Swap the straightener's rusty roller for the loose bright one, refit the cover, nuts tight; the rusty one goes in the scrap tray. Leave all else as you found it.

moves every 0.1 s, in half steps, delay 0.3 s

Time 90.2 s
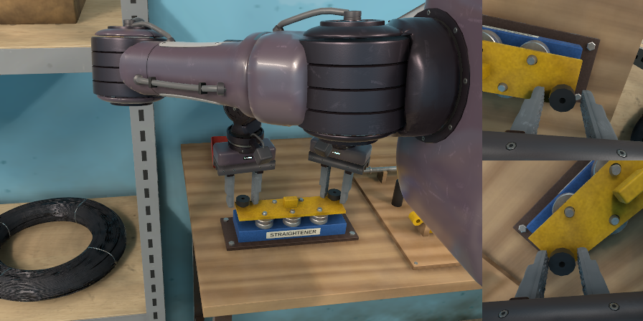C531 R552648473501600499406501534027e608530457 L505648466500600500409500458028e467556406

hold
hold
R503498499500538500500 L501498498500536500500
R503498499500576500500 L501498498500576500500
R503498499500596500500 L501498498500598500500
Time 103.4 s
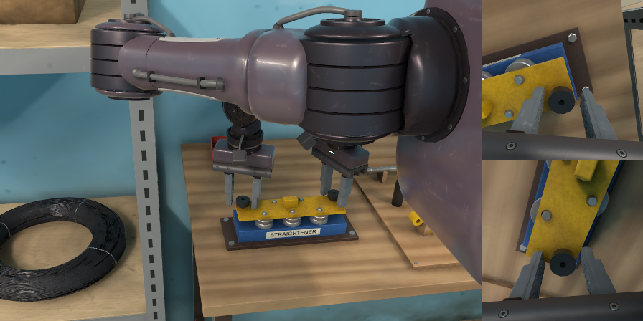C531 R552648473500600500428500569040e611534459 L505648465500600500400500499040e467556407

R503498497
hold
R503500499499500502500
hold
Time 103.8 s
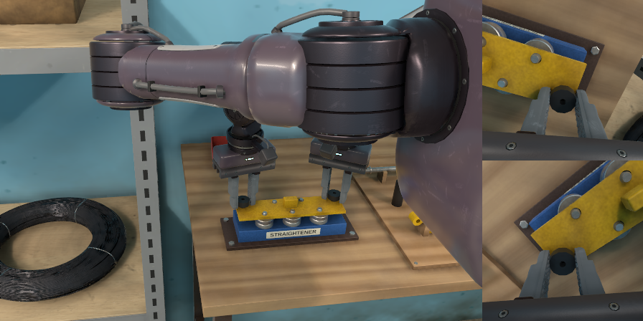C531 R552648473500600500407500537025e610532458 L505648465500600500408500461026e468557406

R503500499500500500500
hold
hold
R503500499500530500500 L501498498500532500500e504482511
R503500499500564500500 L501498498500564500500e503470512
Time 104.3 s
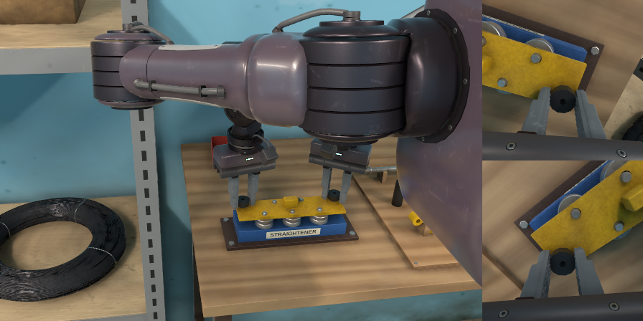C531 R552648473500600499407500537025e610532458 L505648465500600500408500461026e468557406

R503500499500588500500 L501498498500588500500
R503500499500602500500 L501498498500602500500
R503500497500608500500 L501498498500610500500e506482511
R503500497500608500500 L499498497500612500500
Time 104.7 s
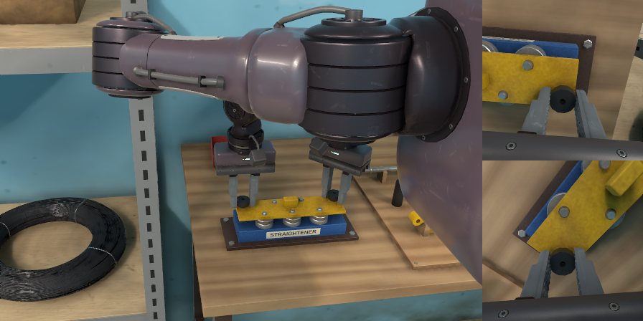C531 R552648473500600500430500571025e612536460 L505648466500600500400500501026e468553408

R503500497498608499500 L499498497500610500500
R503500497498610499500 L499498497500610500500e506480511
R503498497498610499500 L499498497500612500500
R503498497498610499500 L498498499500612500500
